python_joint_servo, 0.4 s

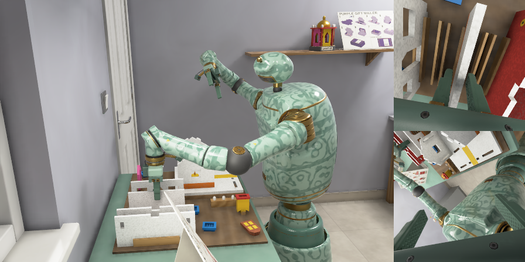R joints 123 79 -70 114 -66 110 -138, 345 -251 1189, -8 74 -66, -42 -63 -65, 110. L joints 89 38 -63 69 119 -127 -108, 624 305 916, 1 -2 -100, 0 100 -2, 23. Torso joints 239. Base. Camera 549 1469 1479, -6 -96 -28, -100 7 -3
right.servo_j([2.142, 1.383, -1.216, 1.992, -1.146, 1.919, -2.410])
right.gripper.move(0.110)
left.servo_j([1.553, 0.655, -1.107, 1.196, 2.078, -2.219, -1.882])
left.gripper.move(0.023)
torso.move(0.239)
base.move(0.000, 0.000, 0.000)

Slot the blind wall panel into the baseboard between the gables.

left.servo_j([1.553, 0.656, -1.107, 1.198, 2.080, -2.221, -1.882])
left.gripper.move(0.017)
